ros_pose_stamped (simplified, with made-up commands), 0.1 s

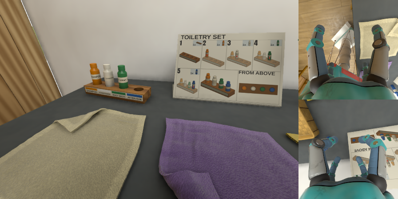R 245 -603 211, 1 0 -100, 100 1 1, 67, tips 0 -40 123, 40 0 123, 0 40 123, -40 0 123. L 286 225 186, -1 0 -100, 100 1 -1, 126, tips 0 73 123, 73 0 123, 0 -73 123, -73 0 123. Base. Head -25 28. Camera 160 -38 207, 80 -37 -46, -42 -91 0
right_pose: {position: {x: 0.2455, y: -0.6027, z: 0.2109}, orientation: {x: 0.702, y: 0.712, z: 0.005, w: 0.005}}
right_gripper: {position: 0.0672}
right_thumb: {thumb_x: 0.0000, thumb_y: -0.0404, thumb_z: 0.1229}
right_index: {index_x: 0.0404, index_y: 0.0000, index_z: 0.1231}
right_middle: {middle_x: 0.0000, middle_y: 0.0403, middle_z: 0.1232}
right_ring: {ring_x: -0.0404, ring_y: 0.0000, ring_z: 0.1230}
left_pose: {position: {x: 0.2856, y: 0.2251, z: 0.1865}, orientation: {x: -0.703, y: -0.711, z: 0.003, w: 0.003}}
left_gripper: {position: 0.1261}
left_thumb: {thumb_x: 0.0000, thumb_y: 0.0727, thumb_z: 0.1231}
left_index: {index_x: 0.0728, index_y: 0.0000, index_z: 0.1231}
left_middle: {middle_x: 0.0000, middle_y: -0.0728, middle_z: 0.1231}
left_ring: {ring_x: -0.0728, ring_y: 0.0000, ring_z: 0.1231}
base: {forward: 0.0000, left: 0.0000, turn_left: 0.000}
head: {pan: -0.432, tilt: 0.482}

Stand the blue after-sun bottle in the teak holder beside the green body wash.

right_pose: {position: {x: 0.2260, y: -0.6508, z: 0.2138}, orientation: {x: 0.702, y: 0.712, z: 0.003, w: 0.005}}
right_gripper: {position: 0.0678}
right_thumb: {thumb_x: 0.0000, thumb_y: -0.0406, thumb_z: 0.1229}
right_index: {index_x: 0.0408, index_y: 0.0000, index_z: 0.1231}
right_middle: {middle_x: 0.0000, middle_y: 0.0398, middle_z: 0.1231}
right_ring: {ring_x: -0.0406, ring_y: 0.0000, ring_z: 0.1230}
left_pose: {position: {x: 0.2859, y: 0.2250, z: 0.1864}, orientation: {x: -0.703, y: -0.711, z: 0.003, w: 0.003}}
